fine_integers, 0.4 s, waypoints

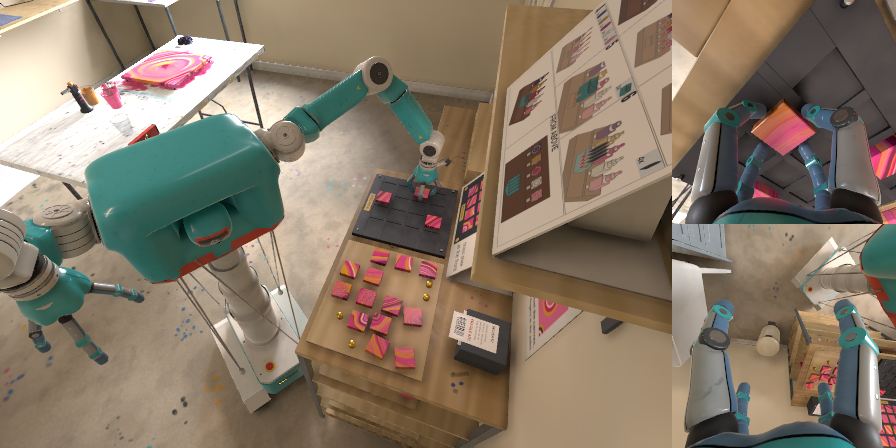R 342 -242 1268, 0 1 -100, 0 100 1, 126, tips 0 -73 123, 72 0 123, 0 72 123, -72 0 123. L 187 714 881, 0 1 -100, 81 59 0, 55, tips 0 34 124, 34 0 124, 0 -34 123, -34 0 124. Base. Camera 775 -26 1781, -55 33 -76, 56 83 -4
34230,-24195,126786,-12,-31370,-146,12610,0,-7255,12322,7238,0,12328,0,7237,12328,-7238,0,12328,18723,71355,88106,-14252,-27915,-98,5502,0,3399,12352,3440,0,12375,0,-3443,12337,-3421,0,12352,0,0,0

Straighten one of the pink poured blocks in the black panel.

34253,-24197,126779,-11,-31366,-147,12610,0,-7253,12323,7235,0,12329,0,7235,12329,-7235,0,12329,18751,71247,89325,-14249,-27914,-94,5542,0,3411,12350,3472,0,12376,0,-3493,12337,-3444,0,12348,0,1,0
